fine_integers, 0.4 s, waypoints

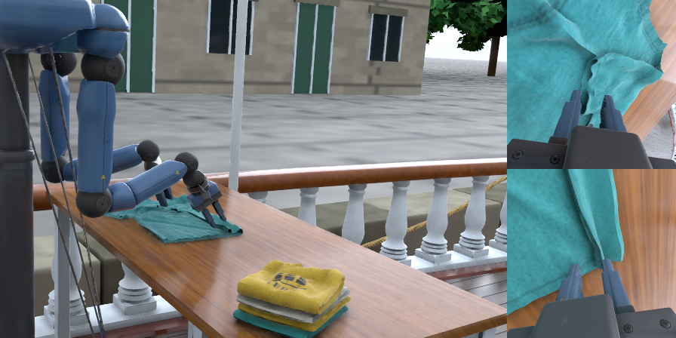R 477 -172 50, 52 -4 -86, 85 -5 52, 28. L 427 117 53, 44 27 -86, 72 45 52, 28. Base. Camera -476 -1854 612, 53 83 -20, 85 -53 6
47673,-17166,5021,19650,18489,5105,2845,42716,11673,5347,13543,24476,6825,2809,0,0,0

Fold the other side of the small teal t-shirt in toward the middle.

46498,-17076,8738,20204,18872,4377,3345,41733,11051,9114,13819,24974,5911,3575,6,2,0
